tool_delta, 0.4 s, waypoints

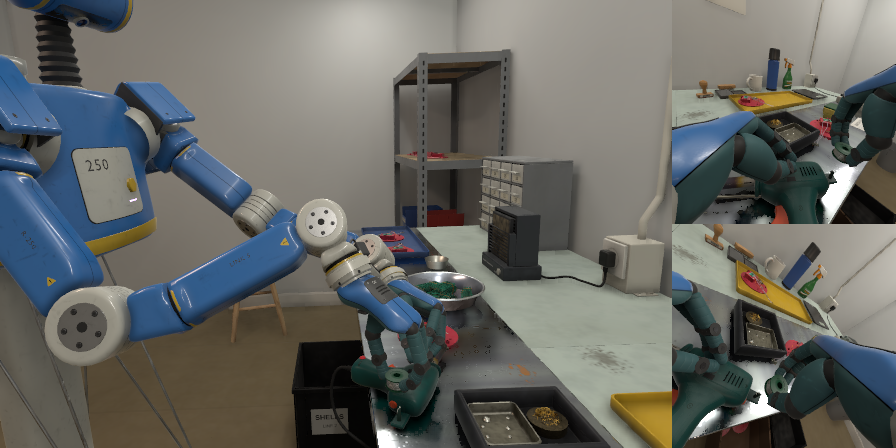R 70 315 525, 2 100 -2, 75 -3 -66, 22, tips 14 28 124, 23 65 125, 6 65 125. L 113 334 608, -22 64 -73, -94 7 34, 0, tips 15 -41 124, 21 -51 125, 4 -49 125. Base. Camera 582, -1 20 98, 100 4 0

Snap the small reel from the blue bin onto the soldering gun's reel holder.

R499500513500500500485t506531488i498481493m500487494 L492500506500500500500t501497499i500503499m500500499 B500500500
